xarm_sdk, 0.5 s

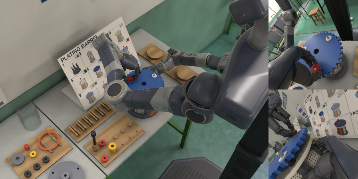R 456 -34 85, -39 91 -14, 92 39 0, 87, tips 15 -8 124, 21 94 126, 4 94 126, -12 94 122, -28 91 108. L 498 42 179, 0 -1 -100, 77 64 0, 20, tips 23 -30 124, 23 -65 125, 6 -63 125, -10 -42 56, -22 -42 51. Base. Camera -102 819 1331, 37 -50 -78, -79 -61 2
right.set_servo_cartesian([456.0, -33.9, 84.9, -179.7, -81.9, 112.7])
right.set_gripper_position(767)
right.move_thumb(15.0, -7.6, 124.4)
right.move_index(20.7, 94.0, 125.8)
right.move_middle(4.2, 94.1, 126.2)
right.move_ring(-12.3, 94.0, 121.6)
right.move_little(-28.0, 91.5, 108.4)
left.set_servo_cartesian([497.8, 42.3, 179.4, -179.8, 0.3, 129.5])
left.set_gripper_position(173)
left.move_thumb(22.6, -29.7, 123.9)
left.move_index(23.2, -65.1, 125.3)
left.move_middle(5.6, -63.4, 124.7)
left.move_ring(-10.2, -42.3, 56.0)
left.move_little(-21.9, -41.8, 50.8)
base.move(0.0, 0.0, 0.0)

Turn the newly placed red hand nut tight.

right.set_servo_cartesian([456.4, -34.2, 84.9, -179.3, -81.9, 112.4])
right.set_gripper_position(635)
right.move_thumb(15.5, 20.6, 127.4)
right.move_index(19.8, 75.7, 126.4)
right.move_middle(4.1, 86.5, 125.0)
right.move_ring(-12.6, 90.3, 121.8)
right.move_little(-28.0, 91.8, 108.9)
left.set_servo_cartesian([497.7, 42.9, 178.9, -180.0, 0.2, 128.9])
left.set_gripper_position(253)
left.move_thumb(23.4, -24.3, 124.0)
left.move_index(23.4, -70.0, 125.5)
left.move_middle(5.8, -68.7, 125.0)
left.move_ring(-10.5, -41.7, 56.6)
left.move_little(-21.9, -40.8, 51.8)
base.move(-0.2, 0.1, 0.0)
